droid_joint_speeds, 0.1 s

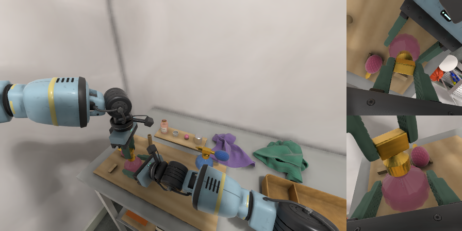R joints 84 2 -84 77 -138 19 16, 523 231 47, 34 87 -36, 93 -36 0, 72. L joints 135 41 -116 99 -78 74 -35, 525 232 122, 0 0 -100, -100 -4 0, 32. Torso joints 404. Base. Camera 202 14 528, 81 13 -57, 16 -99 0

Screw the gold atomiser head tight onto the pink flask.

[0.00, 0.00, 0.00, 0.00, -0.01, 0.00, 0.00, 0.44, -0.12, 0.06, 0.18, 0.08, -0.21, 0.10, -2.07, 0.79, 0.001, 0.000, 0.000, 0.00]
